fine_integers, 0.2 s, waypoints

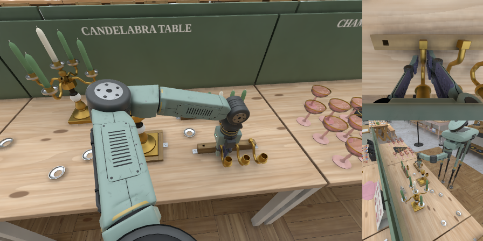R 546 -335 770, 4 -2 -100, -27 -96 1, 20. Base. Camera 232 -30 1353, 67 -26 -70, -36 -93 0
54633,-33518,76956,30966,-4207,712,1952,0,0,0

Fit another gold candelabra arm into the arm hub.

54639,-33506,76985,30961,-4213,718,0,0,2,1
